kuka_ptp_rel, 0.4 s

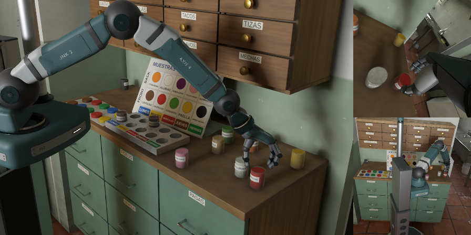R joints -31 52 83 8 0, 634 367 933, 0 0 -100, 86 52 0, 54, tips 15 13 124, 21 81 125, 4 81 125. Torso joints 707. Base. Camera 893 -644 1500, -44 81 -38, 88 47 0

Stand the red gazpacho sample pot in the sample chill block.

PTP_REL {A1 -0.02, A2 1.57, A3 -0.27, A4 -1.29, A5 0.02}
GRIP(53.7)
